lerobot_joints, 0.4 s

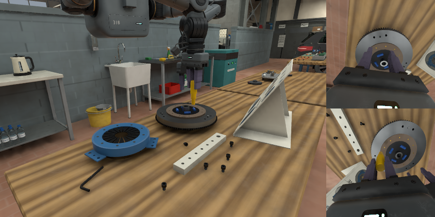R joints 95 3 -111 73 -72 11 71, 531 -7 1054, 0 0 -100, -100 2 0, 25. L joints 88 26 -109 110 -72 -9 99, 400 106 1002, 0 0 -100, 96 28 0, 46. Torso joints 558. Base. Camera 999 -581 1218, -71 62 -33, 67 75 -2
{"right_j1.pos": 95.5, "right_j2.pos": 3.3, "right_j3.pos": -111.4, "right_j4.pos": 72.6, "right_j5.pos": -71.5, "right_j6.pos": 11.2, "right_j7.pos": 71.2, "right_grip.pos": 26, "left_j1.pos": 87.8, "left_j2.pos": 26.4, "left_j3.pos": -108.7, "left_j4.pos": 109.6, "left_j5.pos": -72.3, "left_j6.pos": -8.5, "left_j7.pos": 98.7, "left_grip.pos": 49, "t1.pos": 558.2, "forward.pos": 0.0, "left.pos": 0.0, "turn_left.pos": 0.0}

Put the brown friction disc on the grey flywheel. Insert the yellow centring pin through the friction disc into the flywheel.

{"right_j1.pos": 96.2, "right_j2.pos": 1.1, "right_j3.pos": -111.2, "right_j4.pos": 84.5, "right_j5.pos": -69.9, "right_j6.pos": 8.3, "right_j7.pos": 84.8, "right_grip.pos": 0, "left_j1.pos": 90.5, "left_j2.pos": 41.4, "left_j3.pos": -114.4, "left_j4.pos": 126.3, "left_j5.pos": -70.3, "left_j6.pos": -13.7, "left_j7.pos": 117.2, "left_grip.pos": 49, "t1.pos": 557.2, "forward.pos": 0.0, "left.pos": 0.0, "turn_left.pos": 0.0}
